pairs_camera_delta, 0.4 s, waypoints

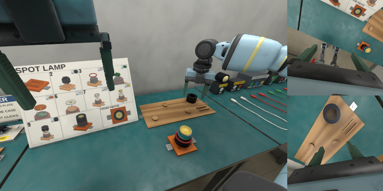R 247 -7 525, -1 85 53, 93 20 -30, 72. L -118 -8 179, 0 85 53, 88 -25 40, 110. Base. Camera 377, 0 -85 -53

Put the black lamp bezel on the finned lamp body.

R: position x=+37 y=-25 z=+72 rotation rx=+0.5 ry=-13.8 rz=-8.5 | L: position x=+0 y=+0 z=+0
